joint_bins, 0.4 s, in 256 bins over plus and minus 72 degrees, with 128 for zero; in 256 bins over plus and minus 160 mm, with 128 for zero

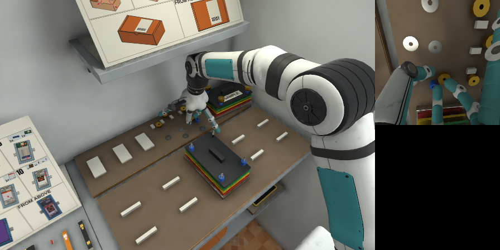R joints 8 31 84 2 56 44, 693 -85 51, 16 0 -99, 59 -80 9, 25, tips 0 -20 147, 113 -37 129, 12 17 147, -12 16 147, -113 -37 129. Torso joints 534. Base. Camera 186 309 648, 57 -42 -70, -60 -80 -1

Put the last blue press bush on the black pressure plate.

131 129 126 125 131 165 40 128 128 128 128 128 128 128 128 128 128 128 128 128 128 128 128 128 128 128
